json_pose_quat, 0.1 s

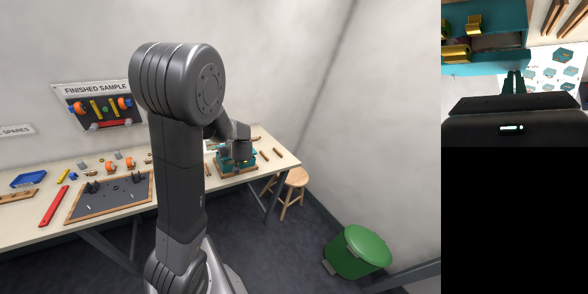R 418 -350 140, 81 -15 -57, 18 98 0, 5. Base. Camera -94 -43 613, 69 -38 -61, -48 -87 0
{"arm": {"position": [0.418, -0.350, 0.140], "rotation": [0.463, 0.081, 0.882, -0.040], "gripper": 0.005}, "base": [0.000, 0.000, 0.000]}

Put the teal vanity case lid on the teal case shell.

{"arm": {"position": [0.419, -0.349, 0.135], "rotation": [0.463, 0.080, 0.882, -0.041], "gripper": 0.000}}
